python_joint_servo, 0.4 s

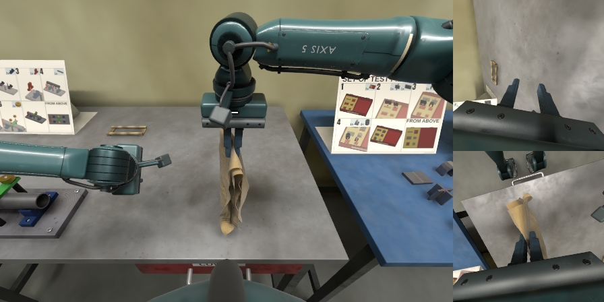R joints 108 17 -94 94 -74 90 -102, 427 -13 1059, 1 0 -100, 2 100 0, 7. L joints 104 51 -124 126 -140 72 3, 483 243 933, 63 19 -75, -77 1 -64, 38. Torso joints 398. Base. Head 0 41. Camera 113 0 1334, 75 0 -66, 0 -100 0
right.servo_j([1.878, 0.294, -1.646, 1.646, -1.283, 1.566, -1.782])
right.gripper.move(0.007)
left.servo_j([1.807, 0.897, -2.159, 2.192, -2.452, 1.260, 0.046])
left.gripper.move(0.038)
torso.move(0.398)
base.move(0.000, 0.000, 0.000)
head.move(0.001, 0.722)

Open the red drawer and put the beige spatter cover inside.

right.servo_j([1.888, 0.290, -1.635, 1.629, -1.273, 1.583, -1.802])
right.gripper.move(0.006)
